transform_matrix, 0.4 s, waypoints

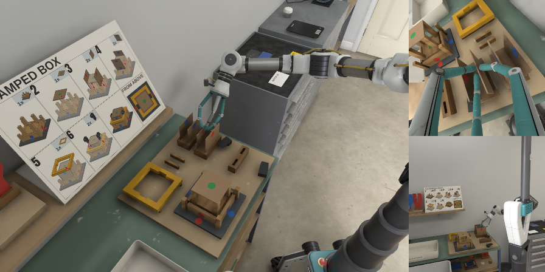R 654 -414 131, 40 58 -71, 6 -79 -61, 10, tips 0 -8 200, 11 6 200, -12 7 199. Base. Camera 721 468 1027, -5 -68 -73, -100 6 1
matrix: 0.915 0.064 0.399 0.654 -0.199 -0.789 0.581 -0.414 0.352 -0.611 -0.709 0.131; gripper: 0.010; thumb: 0.000 -0.008 0.200; index: 0.011 0.006 0.200; middle: -0.012 0.007 0.199
base: 0.000 0.000 0.000

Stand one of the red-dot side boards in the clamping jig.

gripper: 0.001; thumb: 0.000 -0.005 0.200; index: 0.009 0.005 0.200; middle: -0.005 0.003 0.200
